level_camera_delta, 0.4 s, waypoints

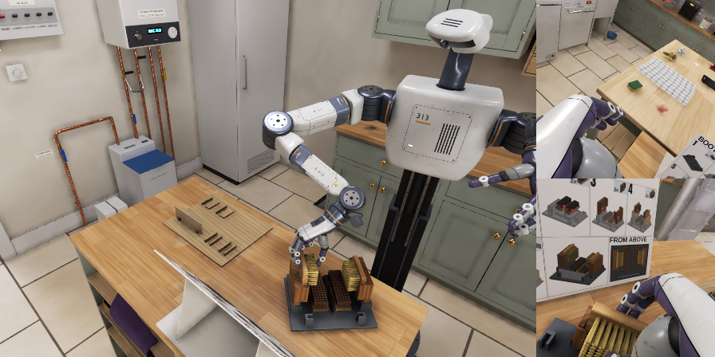R 140 703 675, -7 96 -28, -99 -9 -5, 41, tips 15 18 124, 24 74 125, 6 74 125, -10 43 56, -22 42 51. L 461 372 525, -82 57 -6, -18 -15 97, 96, tips 15 12 123, 21 -106 124, 4 -106 125, -13 -107 122, -28 -104 102. Base. Camera 867, 2 53 85, 100 -3 0

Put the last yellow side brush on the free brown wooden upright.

R500511500501500501485t501520496i499490498m499490498r500500500l500500500 L500500500t500500500i500500500m500500500l500500500 B500501500
